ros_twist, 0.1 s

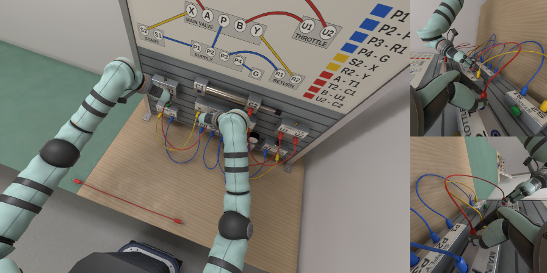R 726 -75 196, 57 -3 -82, -2 100 -5, 2, tips 14 28 104, 15 49 106, 6 37 53. L 725 94 240, 57 1 -82, 6 100 5, 2, tips 13 -29 105, 14 -50 107, 6 -38 53. Base. Camera 302 -142 809, 50 8 -86, 33 -94 11

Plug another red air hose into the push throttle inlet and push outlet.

right_twist: {linear: {x: 0.000, y: 0.000, z: 0.000}, angular: {x: 0.00, y: 0.00, z: 0.00}}
right_gripper: {position: 0.001}
right_thumb: {thumb_x: 0.002, thumb_y: 0.015, thumb_z: -0.009}
right_index: {index_x: 0.003, index_y: -0.028, index_z: -0.016}
right_middle: {middle_x: 0.000, middle_y: 0.000, middle_z: 0.000}
left_twist: {linear: {x: 0.000, y: 0.000, z: 0.000}, angular: {x: 0.00, y: 0.00, z: 0.00}}
left_gripper: {position: 0.000}
left_thumb: {thumb_x: -0.007, thumb_y: 0.058, thumb_z: 0.019}
left_index: {index_x: -0.013, index_y: -0.060, index_z: 0.030}
left_middle: {middle_x: 0.000, middle_y: 0.000, middle_z: 0.000}
cmd_vel: {linear: {x: 0.000, y: 0.000}, angular: {z: 0.00}}
